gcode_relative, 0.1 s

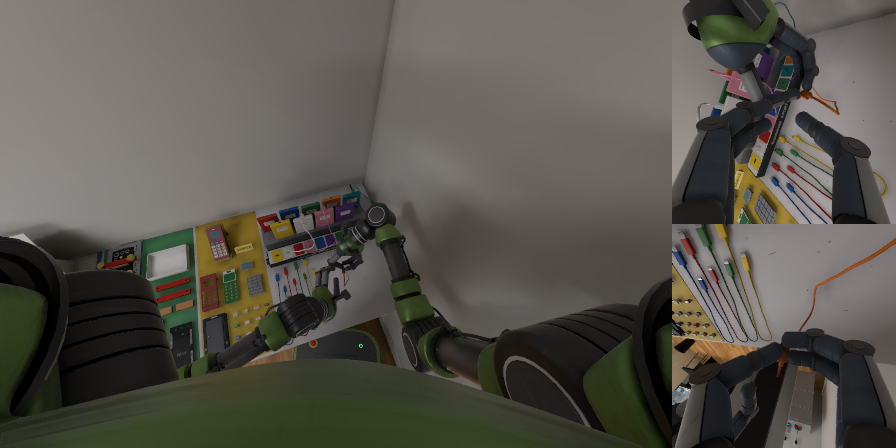R 363 -7 132, -33 18 -93, 31 -91 -29, 1, tips 0 -9 129, 12 7 130, -12 10 132. L 315 26 189, 82 -16 -55, -55 -48 -68, 25, tips 0 22 146, 12 -21 147, -12 -21 147. Base. Head 3 62. Camera 95 5 953, 47 2 -88, 5 -100 0

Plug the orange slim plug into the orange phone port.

T1 G91 G1 X2.0 Y1.1 Z1.4 A-0.9 B3.2 C-2.2 S0.0
T2 G91 G1 X3.6 Y-1.8 Z-2.6 A0.2 B-0.3 C-0.2 S25.8
